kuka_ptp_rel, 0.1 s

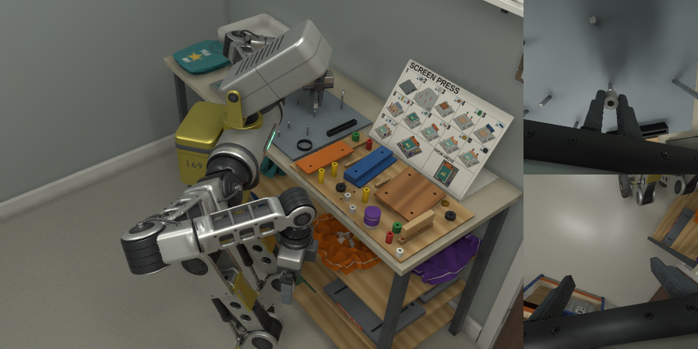R joints 30 112 -7 127 -60 97 -148, 264 -364 1090, 0 0 -100, 0 100 0, 110. L joints 91 131 -103 107 -94 78 -88, 121 594 877, 0 1 -100, 90 43 0, 18. Torso joints 397. Base. Camera 414 -1105 2051, -21 72 -66, 96 28 -1

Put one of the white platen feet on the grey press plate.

R: PTP_REL {A1 -0.07, A2 0.01, A3 0.09, A4 0.01, A5 0.02, A6 0.00, A7 0.03}
L: PTP_REL {A1 0.06, A2 -0.05, A3 -0.81, A4 -0.17, A5 -0.22, A6 -0.73, A7 -0.06}
L: GRIP(11.8)
